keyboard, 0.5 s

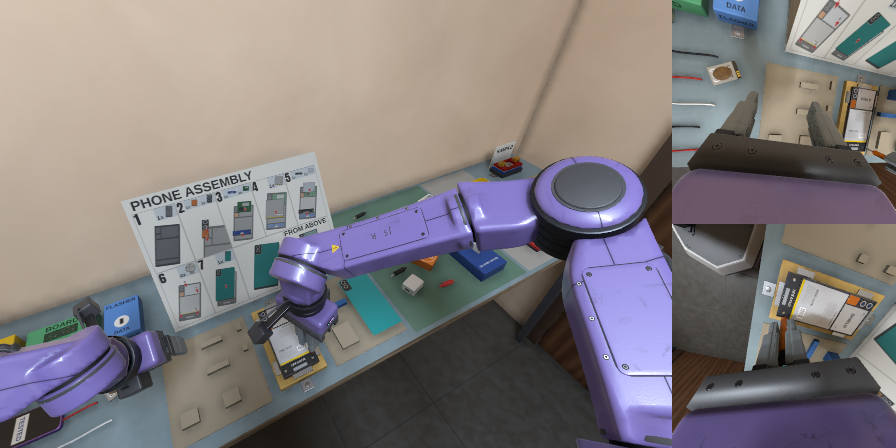R -49 556 303, 0 100 0, -82 0 57, 11. L -309 542 261, -8 87 48, 89 -15 43, 70. Base. Camera 1451, 0 66 75, 100 0 0

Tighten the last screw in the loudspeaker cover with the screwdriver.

R> d2 r1 q58 x11
